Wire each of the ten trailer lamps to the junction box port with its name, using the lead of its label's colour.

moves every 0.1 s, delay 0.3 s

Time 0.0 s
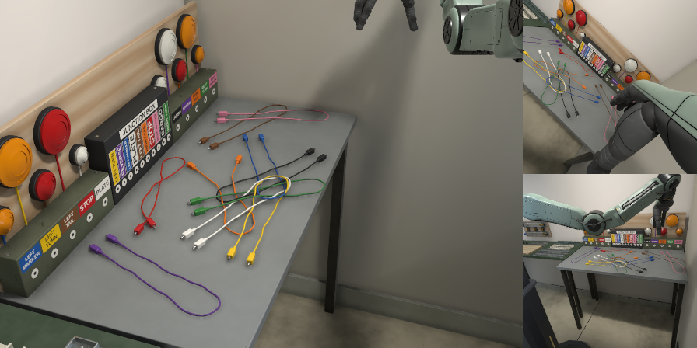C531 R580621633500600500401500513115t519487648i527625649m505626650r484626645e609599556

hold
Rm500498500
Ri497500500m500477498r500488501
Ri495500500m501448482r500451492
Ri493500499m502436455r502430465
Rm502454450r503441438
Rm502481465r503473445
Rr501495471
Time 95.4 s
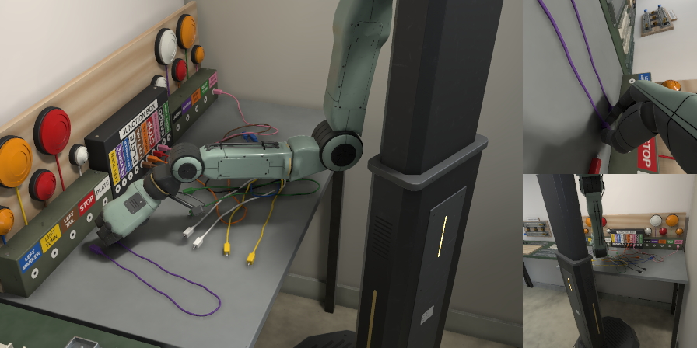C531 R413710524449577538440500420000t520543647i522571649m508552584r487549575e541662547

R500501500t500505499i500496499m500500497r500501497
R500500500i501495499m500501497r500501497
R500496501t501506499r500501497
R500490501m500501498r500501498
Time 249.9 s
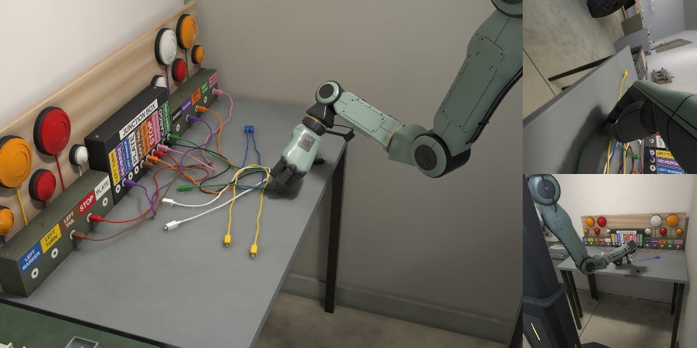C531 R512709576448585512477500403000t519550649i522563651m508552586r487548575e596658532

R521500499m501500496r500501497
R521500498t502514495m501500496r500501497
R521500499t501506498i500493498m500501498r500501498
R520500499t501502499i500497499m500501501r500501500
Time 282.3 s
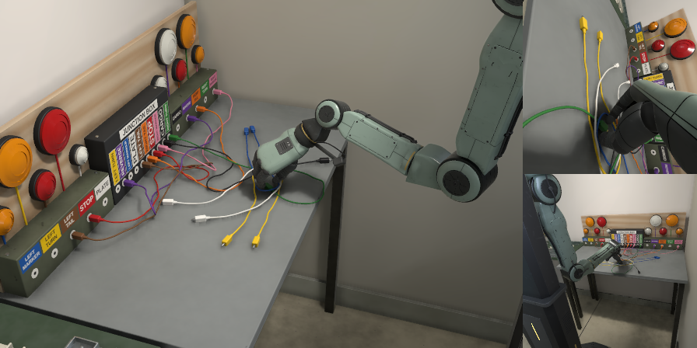C531 R503707579478587545410500456008t519536649i521575650m508552589r487548580e606662515

R502490503495507498500
R503492504494510497500
R504494504493512497500
R505495504493512497500
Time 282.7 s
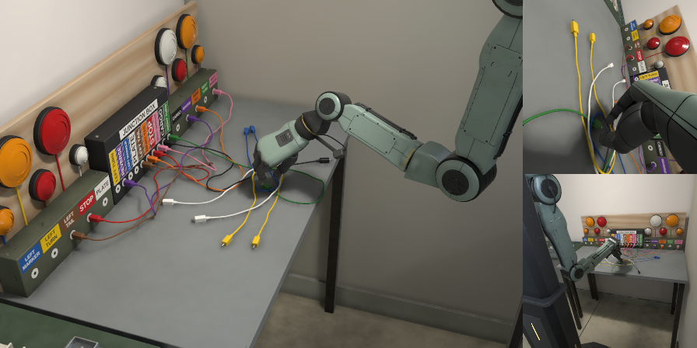C531 R504702580481588543408500461008t519537649i521575650m508553589r487548580e605662516

R505494505493512498500
R506494505492512498500
R505494505492512498500
R505494505493511499500
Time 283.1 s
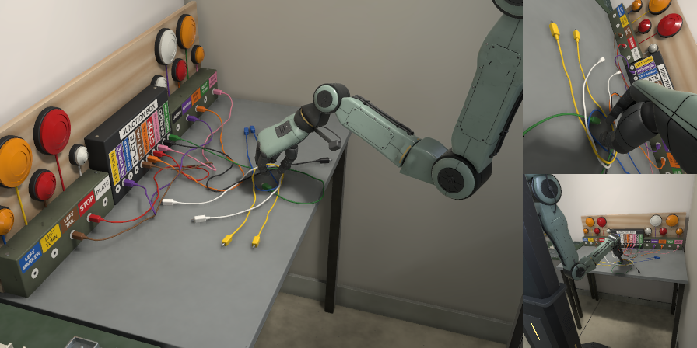C531 R506700581492593535403500477008t519537649i521575650m508553589r487548580e604661517

R505495504493510499500
R504497503495508499500
R502498502497505499500
R501499501498503500500
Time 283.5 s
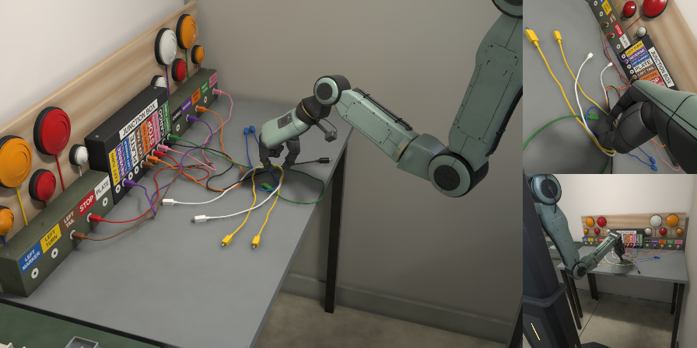C531 R509697583498597525400500494008t519537649i521575650m508553589r487548580e602661519

R500499500
hold
hold
R500501498499497500500t500503499i500499500
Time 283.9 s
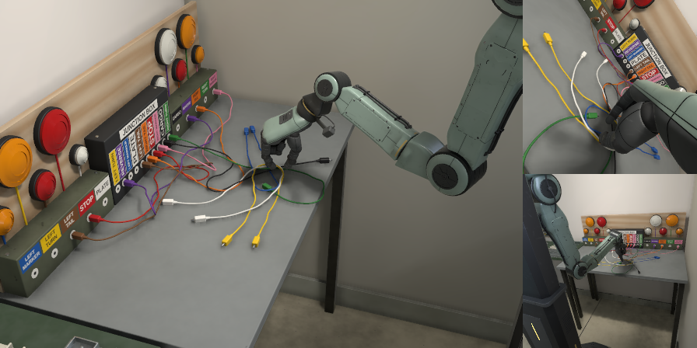C531 R510697583500598520400500502008t519537649i521575650m508553589r487548580e601661520

R501501497498493500500
R501502496496489500500t501506499i501496499m500500499r500500499
R501503494495486499500t500501500i500499500m500500501r499500500
R502504493495485498500r500500501
R502504493495486498500t500502499i500496499m500500499r500500499
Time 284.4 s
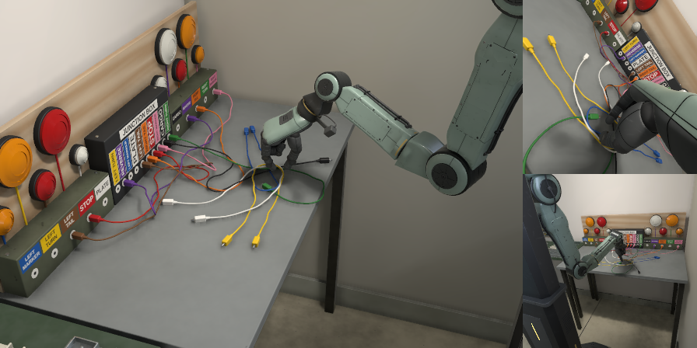C531 R510697582499598519400500497006t519539648i521575650m508553589r487548580e601661521

R501503493494486498500t500500501i500498500m500500499r501500500
R501503493494485498500t500502500i500498500
R501503493495485498500t501505499i501496499m500500498r500500498
R501504493495486497500t500501500i500501500m500500501r499500500
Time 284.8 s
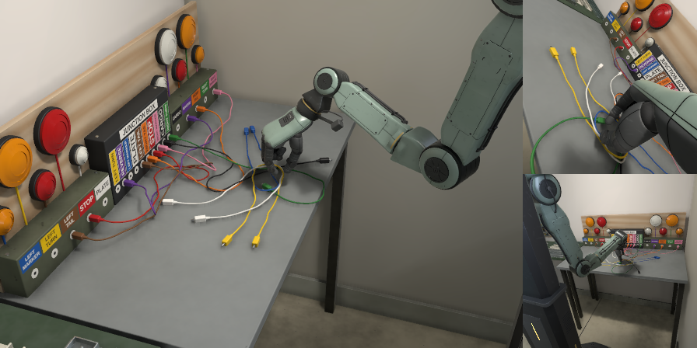C531 R510698579498599511403501475003t519541648i521573650m508552590r487548580e598660525

R500503493495486497500t500498501
R500503493495485497500
R501504493495485496500t500498500r500500501
R500503493495485496500
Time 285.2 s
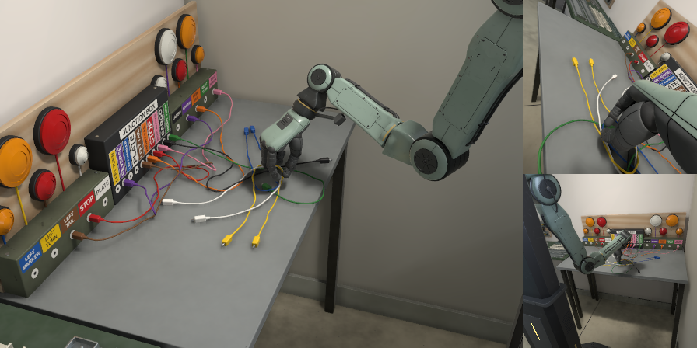C531 R511700576499600503411501454000t520544648i522569649m508552588r487548578e594658530

R500503492495486496500
R500503492496486496500
R500504492497485496500
R500504493497486496500
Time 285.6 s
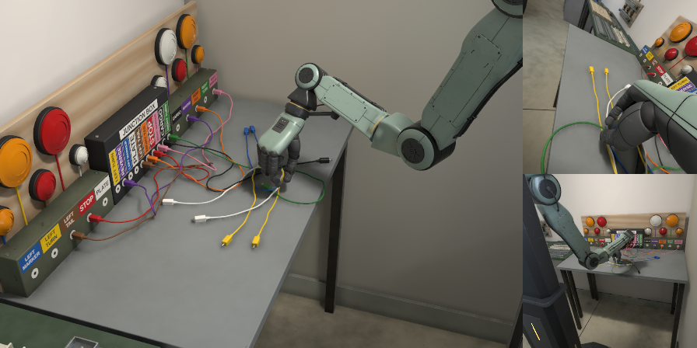C531 R511702572504600496424501435002t520541649i521572650m508553590r486548580e587655537

R500505494497489496500
R500507496498492497500
R500510498
R501513499500499500500
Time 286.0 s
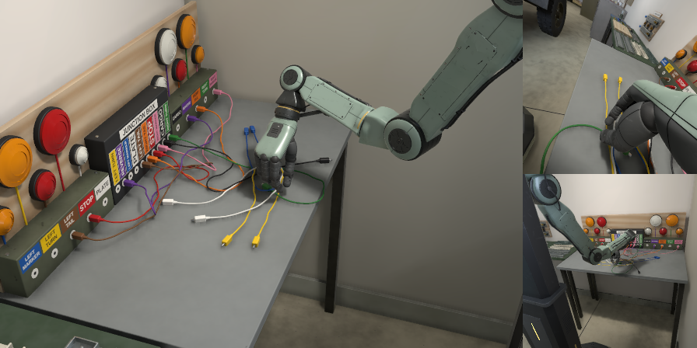C531 R511703569511599492440501420002t520541648i521572650m508553590r486548580e581651541

R501511500
R500507500500500500500
R499503500
hold
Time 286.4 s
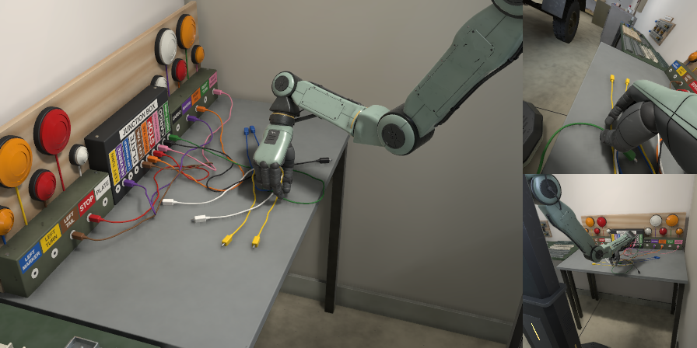C531 R512708567515599491446501416002t520541648i521572650m508553590r486548580e578649542

R500501500
Rt500503500i500498500
Rt499504500i500497500
Rt499505500
Rt499505500i500497501
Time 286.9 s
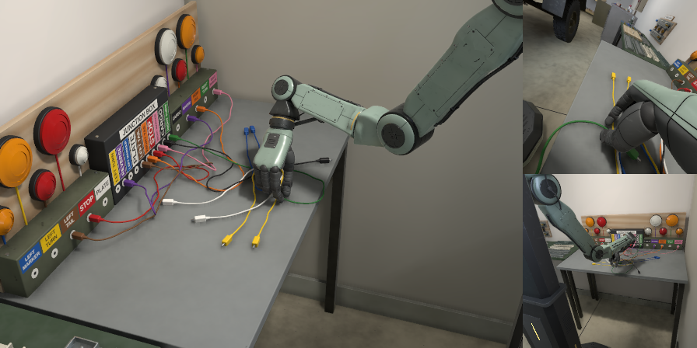C531 R511709567515599491446501416002t520541648i521572650m508553590r486548580e578649542

Rt500505500i501497501
Rt500505500i501495500
Rt500502499
Rt500505498i500493498m500500499r500500499
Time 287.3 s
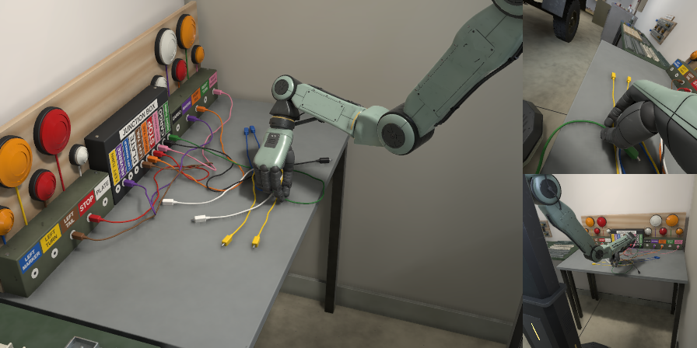C531 R512709568515599491446501416000t519545649i521569651m508553590r486548580e578649542

Rt500509497i501490497m500499496r500500496
Rt501511497i502489496
Rm500500496r500500496
Rm500500496r500500497
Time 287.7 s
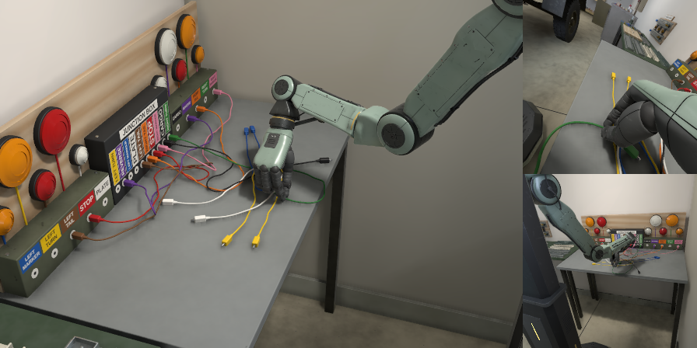C531 R511709568515599491446501416000t520547648i522564650m508553589r486548579e578649542

Rm500500496r500500497
Rm500500496r500501497
Rm500500496r500501497
Rm500500496r500501497
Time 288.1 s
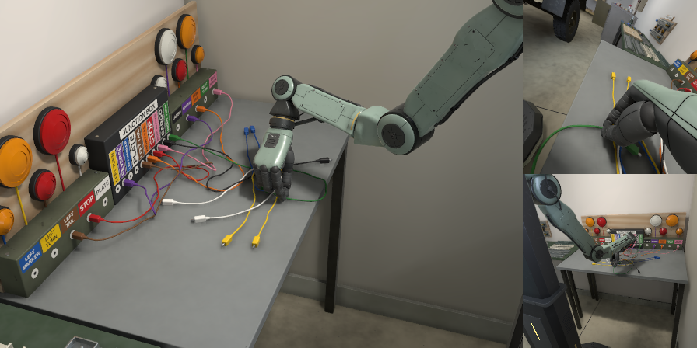C531 R512709568515599491446501416000t520548649i522563650m508552583r486548574e578649542

Rm500500497r500501497
Rm500501498r500501497
Rm500501498r500501498
R500500499m500502498r500502499
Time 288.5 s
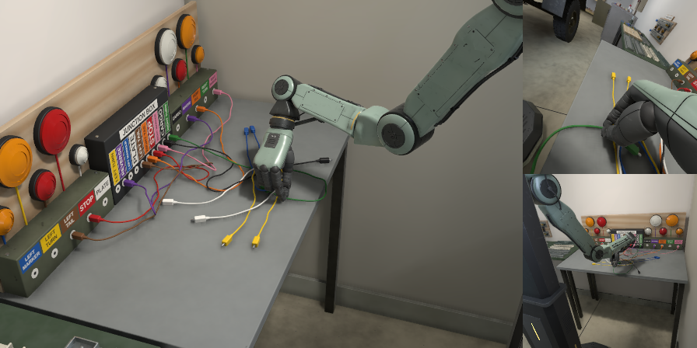C531 R512709568515599491446501416000t520548649i523564650m508552578r486550570e578649542

R500498500
R499495500500501501500
R499491501501503502500t500509497i501492497
R499488502501503502500t500505498i500495498m500500501
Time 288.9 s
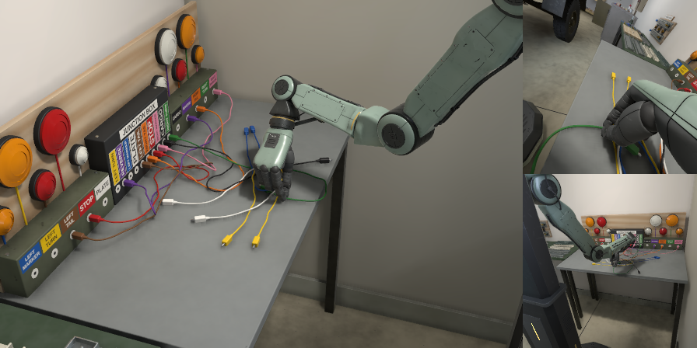C531 R512709567515599491446501416000t520548649i522564650m508554576r486552568e578649542

R499487502501503502500t500504499i500496499m500499502r500499502
R497486503502503503500m500499503
R496486504503503504500m500499503r500498503
R495486505504503505500m500500503
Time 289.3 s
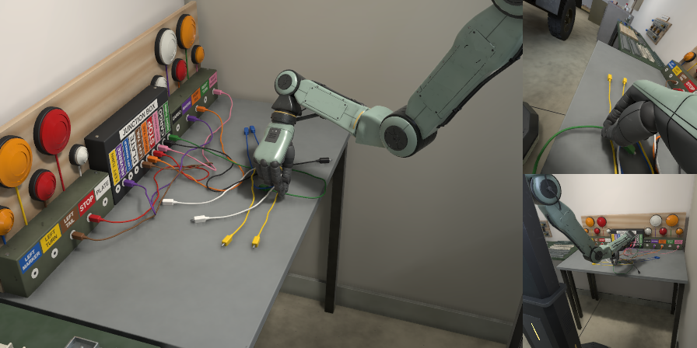C531 R511705568512599492443500418000t519548649i522564650m508554576r486552568e579650542

R496486505504503506500t501505498m500500502
R497485504504503506500r500500501
R498484503505503507500
R499484501505503507500t500504499
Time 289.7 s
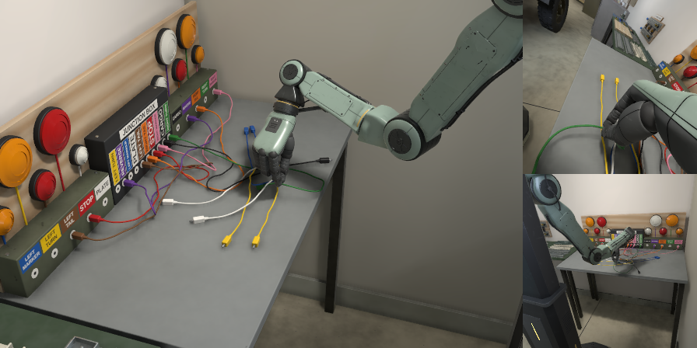C531 R509699570505600497439501421000t519548649i522564650m508553580r486550571e581651540

R501485498505502506500
R504487496504501505500i501495498
R507489493502500503500t501506498i501494498r500500499
R508490492501500502500t501507498i501493498m500500498r500501498
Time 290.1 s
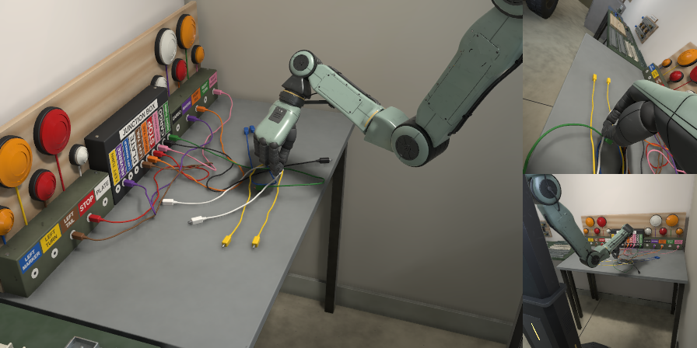C531 R508692572495600505436500423000t519549648i522564650m508553580r486550572e585654537

R508490491501500501500t501508497i501492497m500500497r500501497
R507492492501500501500t501509498i502490497
R505495494t501509497i502490496m500501498r500501498
R503497497t501503499i501496499m500501498
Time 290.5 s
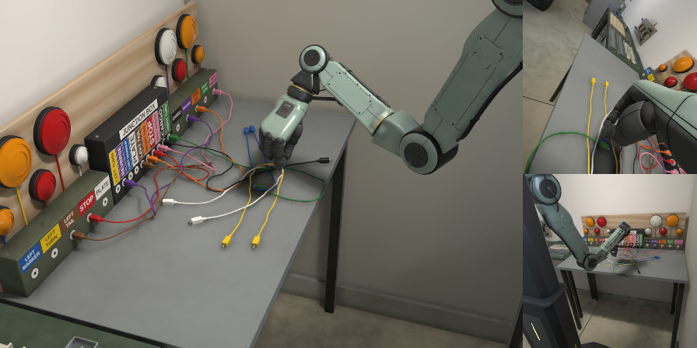C531 R510687569490599509435500424000t519550648i522564650m508553579r486551570e589656533

R501499499500500500500m500500501r500500501
R500500500t500502499i500497499m500499503r500499503
Rm500499504r500498504
Rm500499503
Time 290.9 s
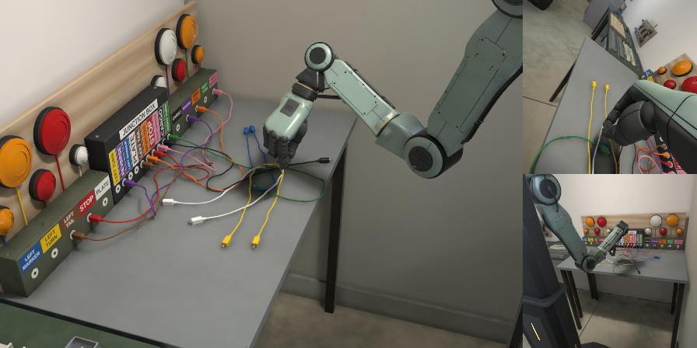C531 R512685566490599510435501424000t519549648i523564651m508554576r486552568e591657531

R499502501499501499500t501502499i501498499m500500503r500499502
R498506502498504498500t501497500i500503500m500500505r500499504
R497510503497507496500t500492500i499508500m500500507r500499506
R496514504495510495500t500491500i499509500m500500507r500499506
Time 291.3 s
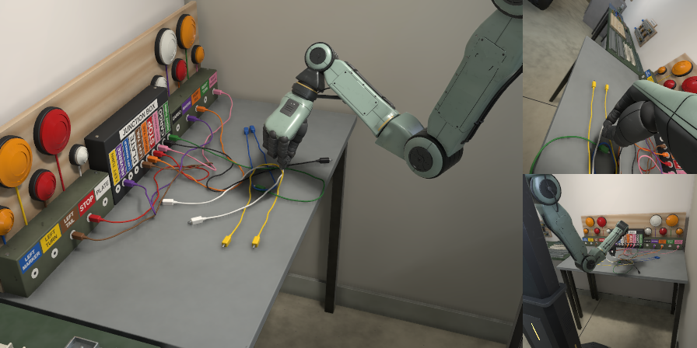C531 R512685566490599509435500424000t519549648i522564650m508553581r486550572e591657531

R494516504494511495500
R494517504494511495500i499503500m500500502r500500502
R495517505494512495500
R495517505494512495500
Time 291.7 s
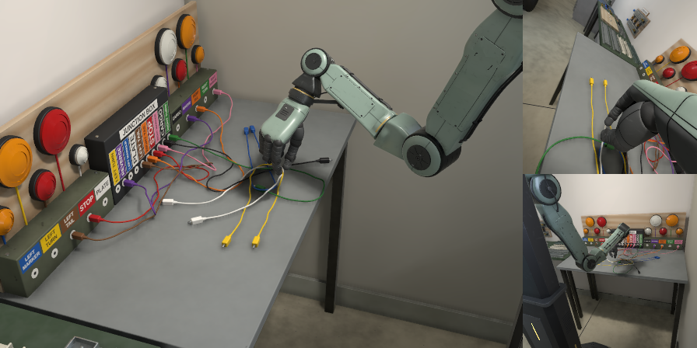C531 R511690568497600504426500432002t519541648i522572650m508553589r486548578e590657532

R495517505493511495500
R495517505493511496500
R496516504495510497500
R498515502497506498500
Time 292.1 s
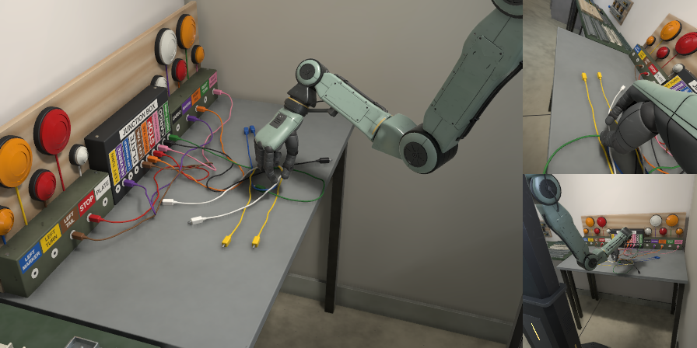C531 R509698569505600493416500446004t519539648i521573650m508553590r486548580e589656534

R499514501498503499500
R500514500
R500512500
R500509500t500501500
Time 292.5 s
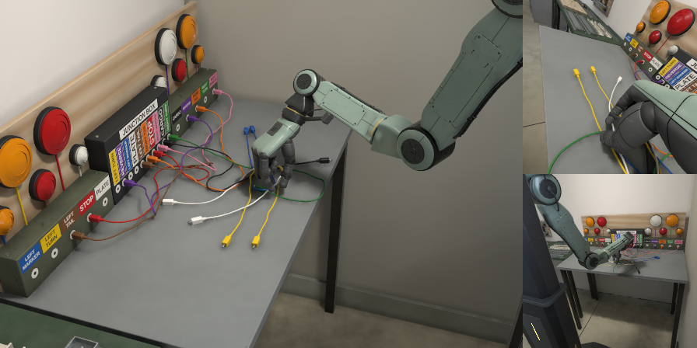C531 R508705571508598485410500457004t519539648i521573650m508553590r486549580e588655535

R500505500
hold
Rt500499500
Rt501503500i501496499m500500499r500500499
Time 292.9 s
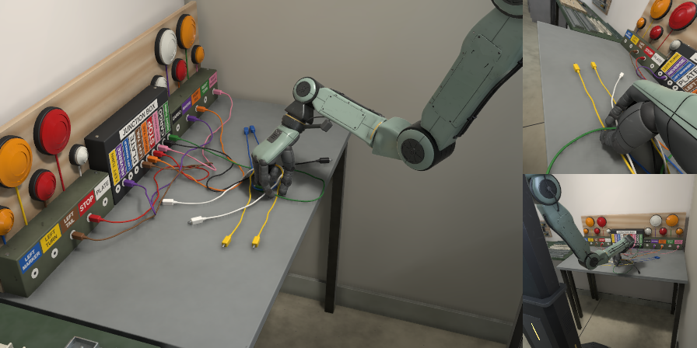C531 R508709571508598484410500457004t519540648i521573650m508553590r486549580e588655535

Rt501507499i501492498m500499496r500500496
Rt501505499i501494498
Rt501505499i501495499m500500496r500500496
Rt500504499i501496499m500500496r500500497
Rt499496502i499506502m500500504r500500504
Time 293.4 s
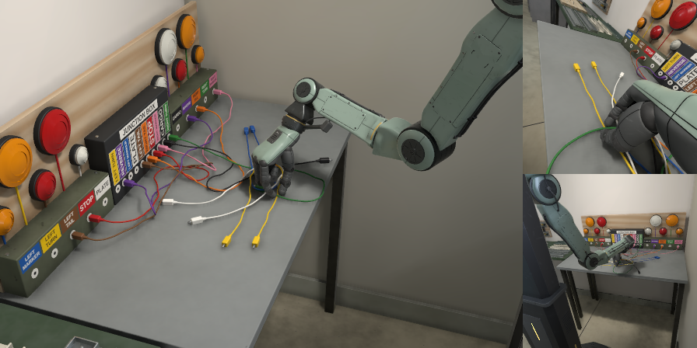C531 R508710571508598484410500457000t520544648i522568649m508552587r486549577e588655535

Rt499498502i499503502
Rt499501501i499501502
Rt499504500i500497500
Rt500505500i501495500
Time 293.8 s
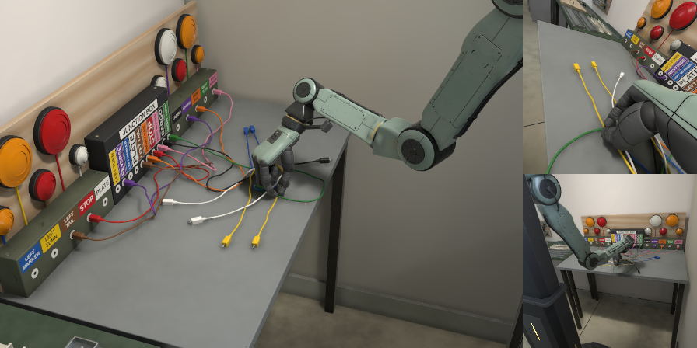C531 R508710571508598484410500457000t520545648i522568649m508552587r486548577e588655535

Rt500505500i501495500
Rt500505500i501495500
Rt500507500i501493499
Rt500505499i500497499
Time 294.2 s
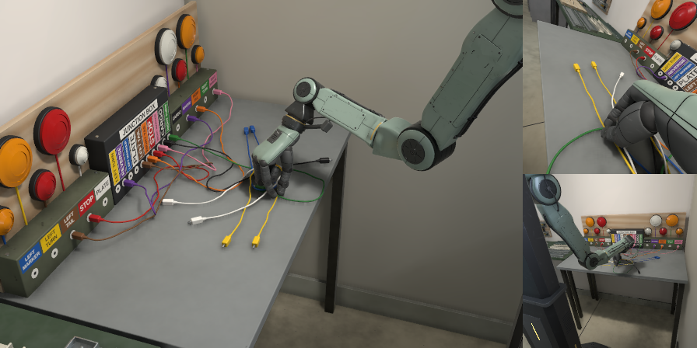C531 R508709571508598484410500457000t520547649i522567651m508552590r486549579e588655535

Rt500507497i501493498m500500499
Rt501512495i502488496m500500496r500500497
Rt501514495i502486495
Rm500500496r500500496
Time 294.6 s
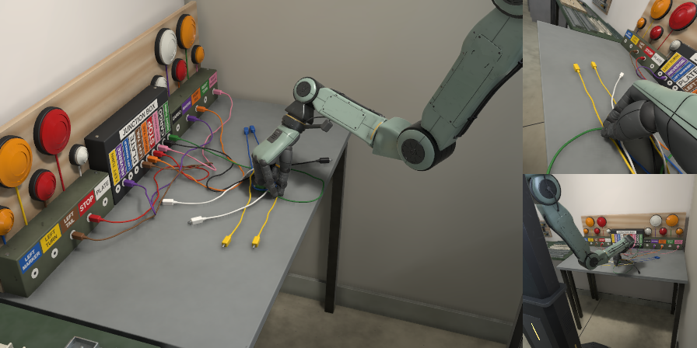C531 R508709571507598484410500457000t519549650i522565651m508552590r486549579e588655535

Rm500500496r500500497
Rm500500496r500500497
R500500500m500500496r500501497
R500497500500498500500m500500496r500501497
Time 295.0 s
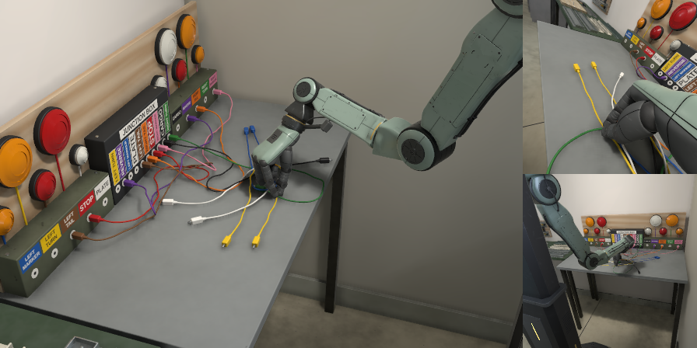C531 R508709571507598484410500457000t519550649i522564651m508552585r486549576e588655535

R499493500500496500500m500500496r500501497
R498490501500494500500m500500497r500501497
R498489502500494500500m500501497r500501497
R498491501500495500500
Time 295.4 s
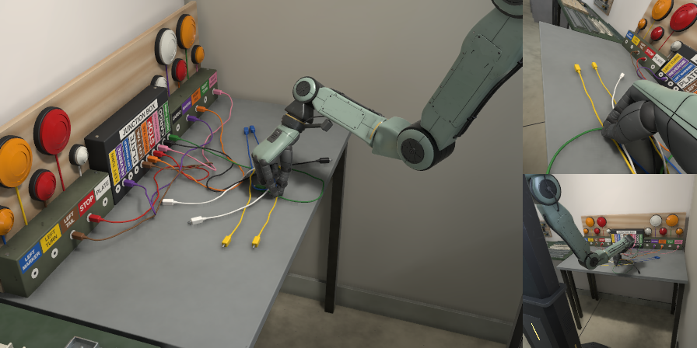C531 R508708571508598484411500455000t519550649i522564651m508552579r486550572e588655536

R499495500i502487496m500502499r500501498
R500498500
hold
hold
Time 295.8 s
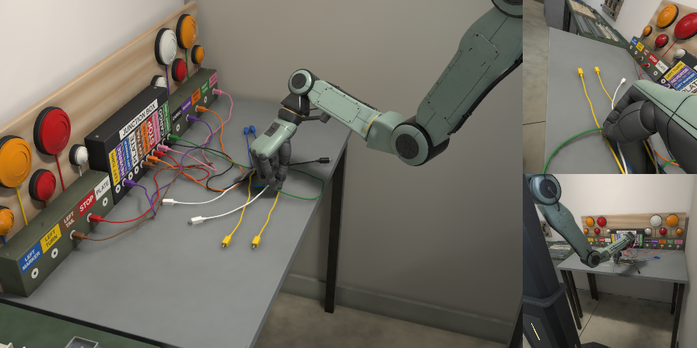C531 R507705571509599485414500448000t519550649i522563651m508553576r486551568e585654538

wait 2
Rt501503499i500497499m500499501r500500501
Rm500498505r500498505
Rt502506498i501494498m500498507r500498507
Rt502508497i502491497r500499505
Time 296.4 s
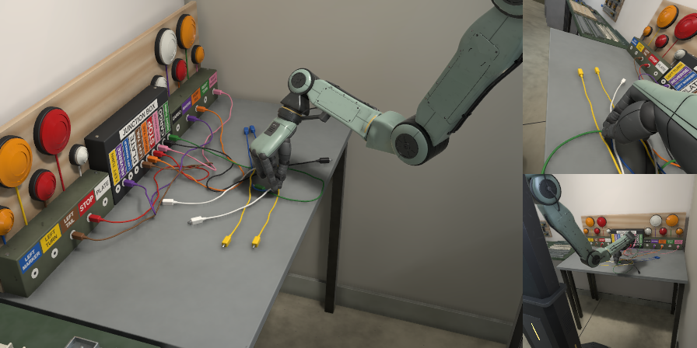C531 R507704571509598485414500448000t518550649i522563651m508554576r486551567e585653538

Rt501506498i501493498m500500501r500500501
Rt501504499i501496499m500501500
Rr501500500
Rt501503499i501497499m500500502r500500502
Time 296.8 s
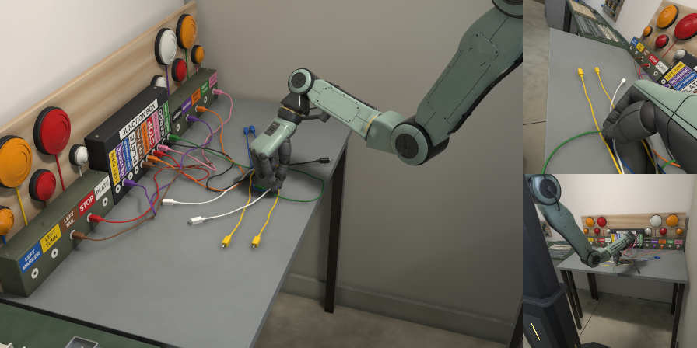C531 R507704571509598485414500448000t518549649i522564651m508552582r486550573e585653538

Rt501503499m500500503
Rr500499502
Rt501504499i500496499m500500501
Rt501504498m500500499r500500499
hold
Rt501503499r500500499
Rt501504499i501496499
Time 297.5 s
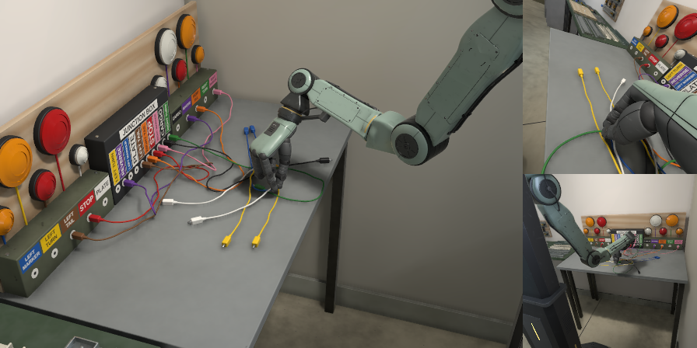C531 R507704571509598485414500448000t519549649i523564651m508553585r487549576e585653538

R501500500i501497499
R505499500500504500500t501499499i500502500m500500501r500500501
R510499500499509500500t500493500i498512502m500500504r500500504
R515499500499513500500t501490500i499510500m500500505r500500505
R518499501499516499500i498513500m500500504
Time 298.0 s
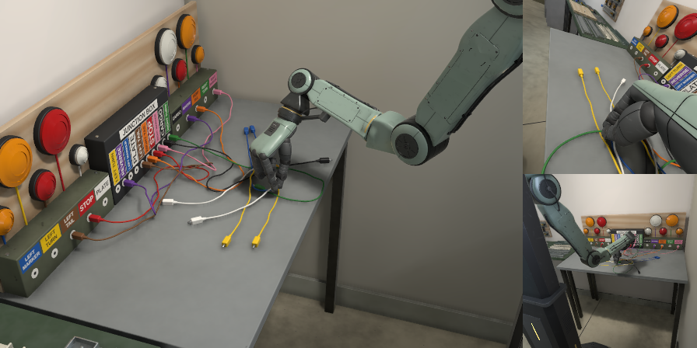C531 R507704571509598485414500448000t519548649i523563651m508553584r487549574e585653538

R520499500499517499500i499507499
R520499500499517500500t500499500i499504500
R519500500499517500500
R519500500499517499500
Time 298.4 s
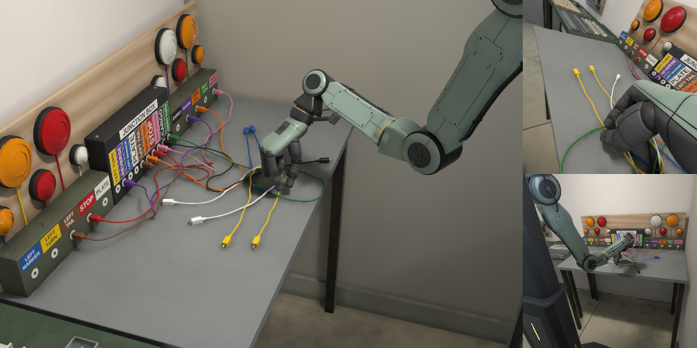C531 R513704571506598483406500465004t519539649i522571651m508553589r487549579e593657533

R519500500499517499500
R518501501499517500500t500501500
R517503501499517500500
R517504501499517500500
